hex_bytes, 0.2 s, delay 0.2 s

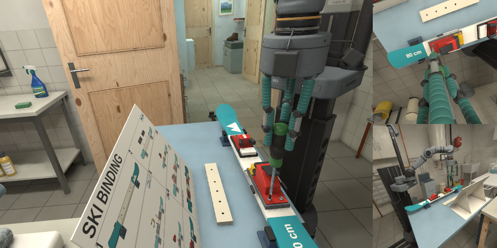R 177 229 369, 0 100 1, -46 0 89, 31. Base. Camera 471, -3 45 89, 100 7 0

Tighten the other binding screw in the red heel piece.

7F880980280B80C28DE07800800800
